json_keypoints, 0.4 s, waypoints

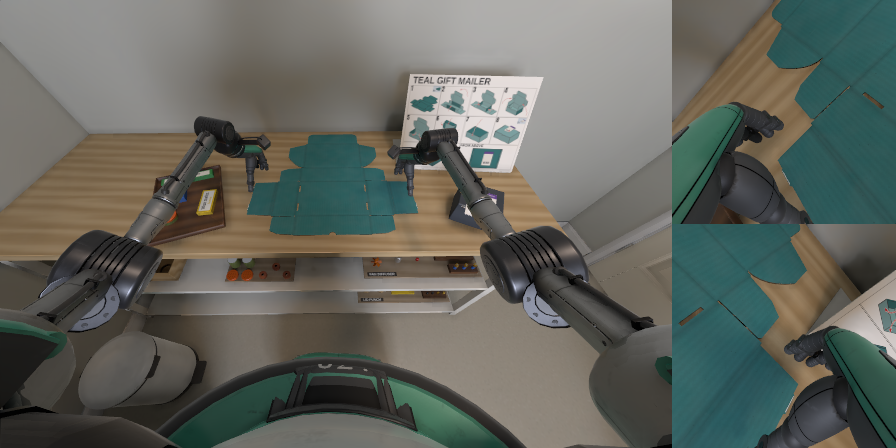R 667 -196 48, -9 -7 -99, 97 20 -11, 96, tips 15 -12 123, 21 106 124, 4 106 125, -13 107 122, -28 104 102. L 635 275 79, -11 4 -99, -99 10 12, 96, tips 15 12 123, 21 -106 124, 4 -106 125, -13 -107 122, -28 -104 102. Base. Head 2 50. Camera 103 3 561, 60 3 -80, 4 -100 0
{"right": {"points": [678.5, -188.1, 167.0, 610.7, -207.8, 53.9, 723.7, -184.9, 41.7], "thumb": [15.0, -12.1, 123.0], "index": [21.1, 105.7, 124.2], "middle": [4.0, 106.4, 125.3], "ring": [-12.5, 106.8, 121.6], "little": [-28.2, 104.4, 102.2]}, "left": {"points": [648.9, 270.5, 197.8, 578.0, 281.3, 85.4, 692.6, 269.3, 71.9], "thumb": [15.0, 12.0, 123.1], "index": [21.1, -105.7, 124.2], "middle": [4.0, -106.2, 125.3], "ring": [-12.5, -106.9, 121.5], "little": [-28.2, -104.4, 102.2]}, "base": [0.0, 0.0, 0.000], "head": [0.043, 0.873]}

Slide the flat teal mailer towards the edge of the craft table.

{"right": {"points": [678.1, -188.1, 167.4, 610.3, -207.7, 54.3, 723.3, -184.7, 42.1], "thumb": [14.9, -12.0, 123.1], "index": [21.1, 105.6, 124.3], "middle": [3.9, 106.3, 125.3], "ring": [-12.6, 106.7, 121.6], "little": [-28.2, 104.3, 102.2]}, "left": {"points": [655.1, 265.7, 161.8, 585.1, 277.1, 49.0, 699.9, 265.7, 36.3]}, "base": [0.0, 0.5, 0.001]}
